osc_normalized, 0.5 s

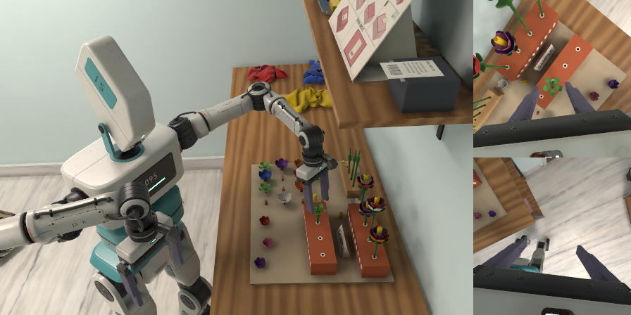R 384 -217 341, 0 0 -100, 0 -100 0, 128. L 504 378 162, 14 -2 -99, -18 -98 0, 68. Base. Camera 945 -559 1164, -50 61 -61, 80 59 -8

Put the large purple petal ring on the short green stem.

[0.000, 0.000, 0.000, 0.000, 0.000, 0.000, -1.00, -0.404, 0.332, 0.017, 0.000, 0.000, 0.000, -0.07, 0.000, 0.000, 0.000]
